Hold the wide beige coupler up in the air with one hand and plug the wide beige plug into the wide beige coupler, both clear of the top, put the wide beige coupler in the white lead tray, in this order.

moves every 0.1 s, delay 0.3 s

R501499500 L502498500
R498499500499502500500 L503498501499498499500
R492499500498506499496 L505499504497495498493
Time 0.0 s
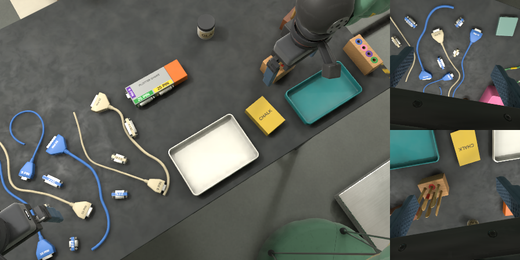C574 R551675334500600500419500442110e668639377 L426664246500600500419500442110e450637125

R480499500497514498500 L508504509494488495500
R467499499495522497496 L512510514490481491486
R457499499492528497500 L515517517488476487500e494480535
R452499499491531498496 L517521520489474485493
R450498499490533499500e458501493 L519523521490472483500
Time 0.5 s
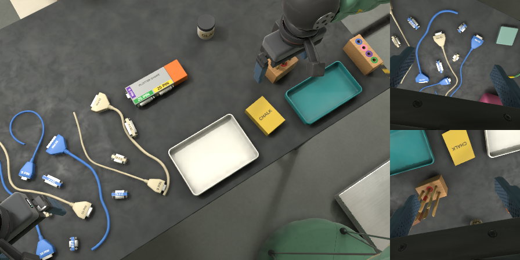C574 R544675334502600496411500455102e663639377 L428666248506600494427500432097e450635128

R450498498490534500496 L520524520491472482494
R451499498490533502500 L520524519493472482500
R452503498491532503500 L518524519496472481500
R453508499491532504496 L518524519499473481493
R452514499492532505500e475513495 L518524520500473481500e491533501
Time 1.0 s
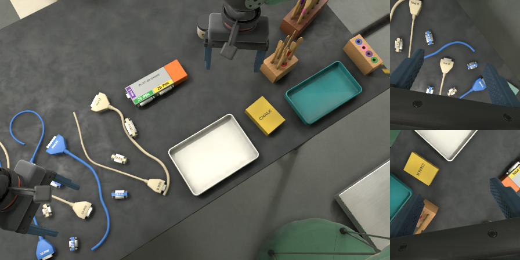C574 R517675334498597478401501513094e643638374 L437679260541590486469500405083e447629143

R452519499492532506497e476513495 L518524520502473481494
R450523499492533508500 L517526520504472480500
R449526499493534509496 L516524518506474482496
R450525500495534510500 L514522514506479486500e499533485
R450525499496533510496 L510517510505485491500e499530489
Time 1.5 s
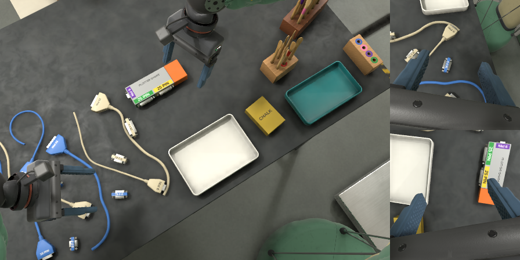C574 R490683333475592470425501566087e630642371 L446693270571569513519499402070e444642142

R449525499497534511500 L506512505503491495500e499519496
R450525499498533511496 L502505502e498510503
R452525499499533511500
R452524499500532511497e454508477
R455524499502530510500e451516474
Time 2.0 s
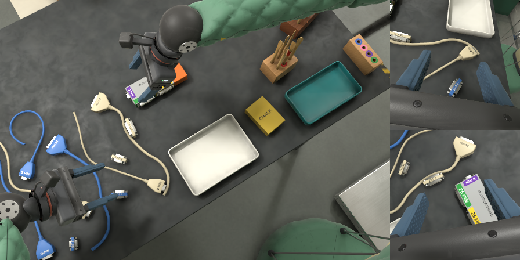C574 R462698333446583488478500598075e618645367 L451703276576553538546499411066e444656134

R460524499503527509500e451517472 L502499499
R472519499503520507500e460516476
R484513499502512505500e475514484
R495506500501506503500
R500501500 L502497500
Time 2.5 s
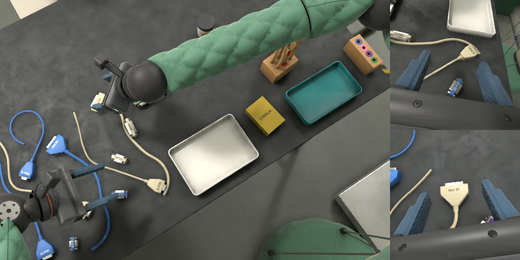C574 R438712333435573521531500595072e596647356 L451704276576553539546499411066e444657134

hold
hold
hold
hold
R502498500
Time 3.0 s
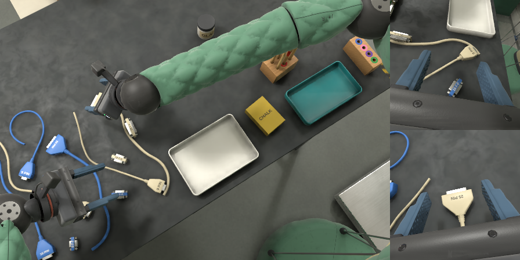C574 R435715333435571527539500592072e591649352 L451703276575553539546500411066e444657133

L502498500
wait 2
R502497499 L502497499
R503497499 L503496499
R503497500
hold
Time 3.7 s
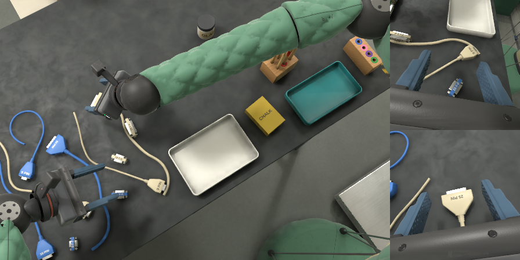C574 R435715333435571527539500592072e591649352 L451703276575553539546499411066e444657133

hold
hold
R501503499500499500500
R501508498
R501517498500499500500
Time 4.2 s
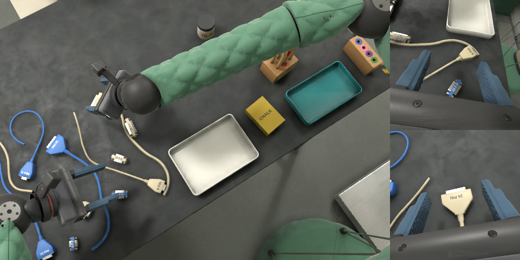C574 R435715333435571527539500592072e591649352 L451703276575553539546499411066e444657133

R501522498
R501521499
R501515499
R502508499
R502502500e492505495
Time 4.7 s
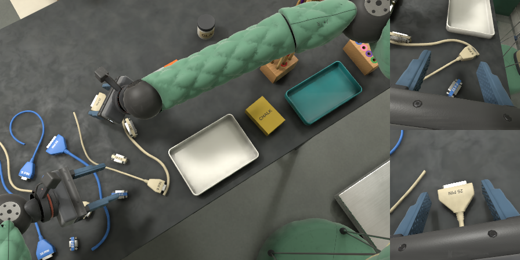C574 R435723333435571526537500593072e591654353 L451703276575553539546499411066e444657133

R501499500
hold
hold
R502499500500500500460
R502498500500500500460
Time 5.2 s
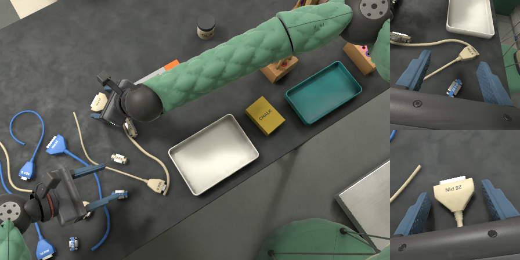C574 R435727332434571526537500593072e590656352 L451703276575553539546500411066e444657133

R501498500500500500460
R501498499500500500460
R502499499500500500490
R502498499500500500490
R501498500500500500490
hold
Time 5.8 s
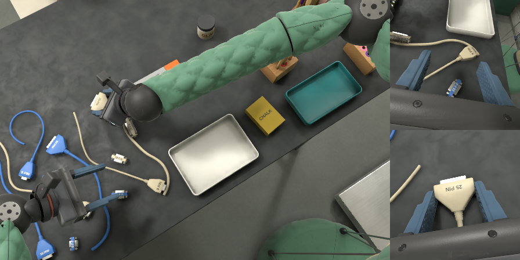C574 R435727332435571526537500593054e590656352 L451703276575553539546499411066e444657133

hold
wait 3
R502491500
R503482500 L501498501
R505466502 L503499507
R507453503e503480499 L504500515
